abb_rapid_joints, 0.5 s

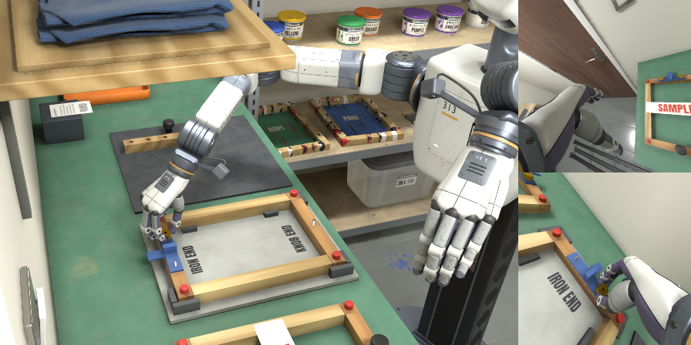R joints 88 56 -99 84 70 -47 35, 667 -344 65, 0 1 -100, 100 5 0, 18, tips 15 29 124, 24 61 125, 6 64 125, -10 40 63, -21 39 57. L joints 110 41 -71 84 71 -102 50, 611 255 412, 0 0 -100, -97 -24 0, 96, tips 15 12 123, 21 -106 124, 4 -106 125, -13 -107 122, -28 -104 102. Torso joints 628. Base. Camera 1209 550 924, -56 -62 -56, -76 65 5
T_ROB_R: MoveAbsJ [88.0,55.9,-98.8,83.8,70.1,-47.0,34.7], vmax, fine, tool0;
T_ROB_R: g_MoveTo 18.3;
T_ROB_R: Set_thumb [14.6,28.9,123.9];
T_ROB_R: Set_index [24.2,60.7,125.4];
T_ROB_R: Set_middle [6.4,63.7,125.3];
T_ROB_R: Set_ring [-9.7,40.2,63.5];
T_ROB_R: Set_little [-21.2,39.2,57.3];
T_ROB_L: MoveAbsJ [110.2,41.2,-70.9,84.1,70.8,-102.0,50.1], vmax, fine, tool0;
T_ROB_L: g_MoveTo 96.0;
T_ROB_L: Set_thumb [15.1,12.0,123.1];
T_ROB_L: Set_index [21.1,-105.7,124.2];
T_ROB_L: Set_middle [4.0,-106.2,125.3];
T_ROB_L: Set_ring [-12.5,-106.9,121.5];
T_ROB_L: Set_little [-28.1,-104.4,102.2];
Set_torso [628.4];
Set_base [0.0,0.0,0.0];

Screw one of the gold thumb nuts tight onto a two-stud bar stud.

T_ROB_R: MoveAbsJ [88.5,44.7,-99.0,81.9,52.9,-80.1,94.5], vmax, fine, tool0;
T_ROB_R: g_MoveTo 2.5;
T_ROB_R: Set_thumb [16.7,40.4,120.7];
T_ROB_R: Set_index [22.7,54.0,123.2];
T_ROB_R: Set_middle [6.0,57.0,122.7];
T_ROB_R: Set_ring [-9.7,40.2,58.7];
T_ROB_R: Set_little [-20.4,40.3,53.7];
T_ROB_L: MoveAbsJ [110.4,41.1,-70.9,83.9,70.8,-102.1,50.0], vmax, fine, tool0;
Set_torso [626.9];
Set_base [0.0,-0.1,0.0];
